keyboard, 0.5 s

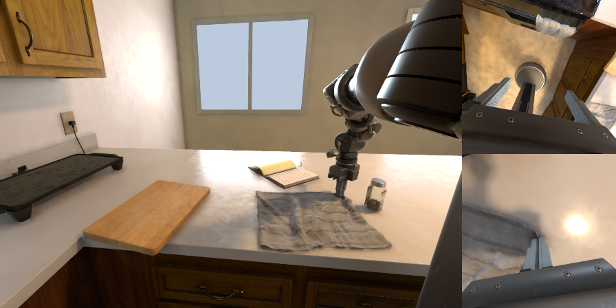R 410 418 757, -2 100 3, 88 0 47, 3. L -206 28 13, 0 100 0, 9 0 100, 110. Camera 432, -1 31 95, 100 2 0

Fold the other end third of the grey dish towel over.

R> a13 r22 s6 z3
